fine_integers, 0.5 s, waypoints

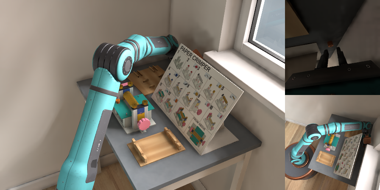R 918 146 38, 7 -74 -67, 99 0 10, 27. Camera -136 -617 903, 54 59 -60, 73 -68 0
91833,14592,3821,17354,16575,-6658,2692

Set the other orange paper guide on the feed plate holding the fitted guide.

91784,14517,1922,17355,16579,-6647,2692
